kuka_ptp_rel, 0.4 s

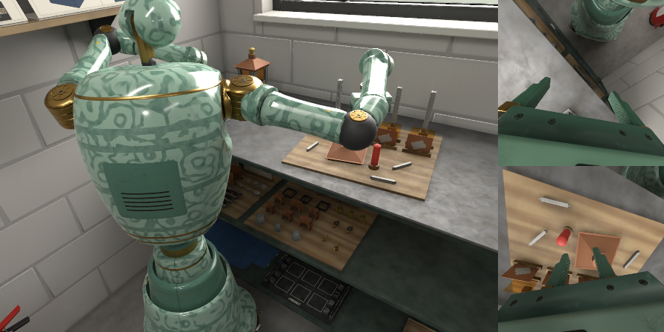R joints 110 128 -85 111 137 -131 32, 171 -617 994, 0 1 -100, 3 100 1, 44. L joints 122 0 -101 106 134 -87 127, 342 -70 990, 0 -1 -100, 0 100 -1, 110. Torso joints 280. Base. Camera -786 -286 1497, 84 4 -54, 1 -100 -6

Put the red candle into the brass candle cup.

R: PTP_REL {A1 3.62, A2 1.40, A3 -2.13, A4 -5.28, A5 -3.01, A6 -1.33, A7 -6.90}
